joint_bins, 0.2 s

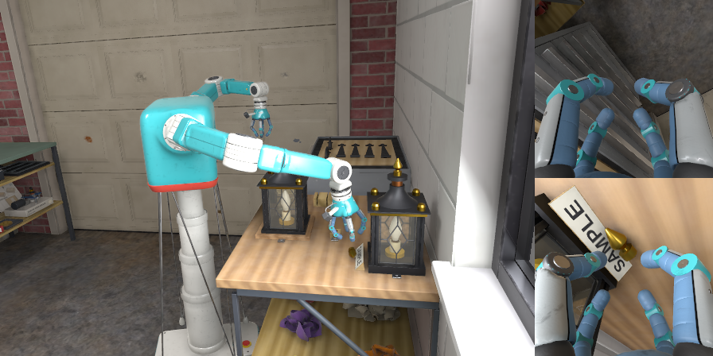R joints 59 75 -73 81 -90 60 114, 520 -475 77, 20 4 -98, 7 100 6, 48, tips 0 -30 123, 31 0 123, 0 31 124, -30 0 123. L joints 66 94 -57 128 -78 88 -139, 340 370 236, 0 1 -100, -98 17 0, 33, tips 0 23 123, 23 0 123, 0 -23 123, -23 0 123. Torso joints 524. Base. Camera 170 -1642 645, 9 95 -30, 99 -11 -6

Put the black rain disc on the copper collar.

123 124 127 124 127 121 142 97 128 128 128 128 128 128 128 128 128 128 128 128 128 128 128 128 128 128 128 67 128 128 128 128 128 128 128 128 128 128 128 128 128 128 128 128
